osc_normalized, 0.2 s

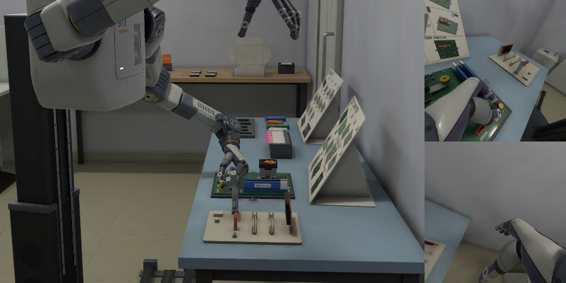R 451 17 1336, 0 0 -100, 100 0 0, 96, tips 15 -12 123, 21 106 124, 4 106 125, -13 107 122, -28 104 102. L 218 499 843, -31 -70 -65, -94 31 12, 1, tips 15 -34 125, 16 -55 126, 7 -44 66, -10 -42 59, -22 -41 53. Base. Camera 749 -1410 1431, -28 93 -23, 96 29 0

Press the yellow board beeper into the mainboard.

[0.000, 0.000, 0.000, 0.000, 0.000, 0.000, -1.00, 0.000, 0.000, 0.000, 0.000, 0.000, 0.000, 0.000, 0.000, 0.000, 0.000, 0.000, 0.000, 0.000, 0.000, 0.000, -0.004, 0.004, 0.025, 0.001, -0.001, 0.139, 1.00, 0.000, 0.000, 0.000, 0.000, 0.000, 0.000, 0.000, 0.000, 0.000, 0.000, 0.000, 0.000, 0.000, 0.000, 0.000, 0.000, 0.000, 0.000]
